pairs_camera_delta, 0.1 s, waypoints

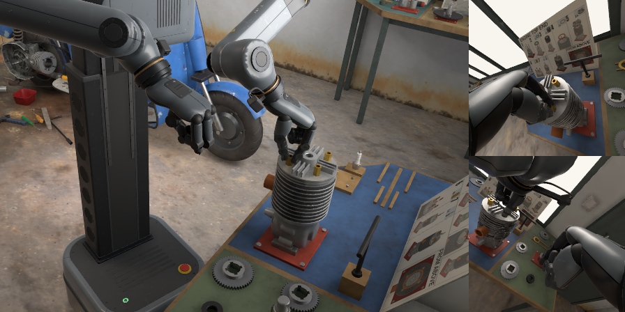R -68 -14 847, 4 87 50, 89 20 -42, 0, tips 24 44 81, 23 47 124, 6 44 75, -13 41 67. L 114 -2 959, -8 83 56, -99 0 -15, 0, tips 14 -38 123, 24 -53 125, 6 -44 70, -13 -40 62. Base. Camera 755, 9 -83 -55

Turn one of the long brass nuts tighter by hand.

R: position x=+1 y=+0 z=+1 thumb thumb_x=-1 thumb_y=+0 thumb_z=-1 index index_x=+0 index_y=-1 index_z=+1 middle middle_x=+0 middle_y=-1 middle_z=+0 ring ring_x=+0 ring_y=+0 ring_z=+0 | L: position x=+0 y=+0 z=+1 thumb thumb_x=+4 thumb_y=-18 thumb_z=-6 index index_x=-1 index_y=+17 index_z=-8 middle middle_x=+0 middle_y=+0 middle_z=-4 ring ring_x=+0 ring_y=+0 ring_z=-3 | base forward=+0 left=+0 turn_left=+0.1
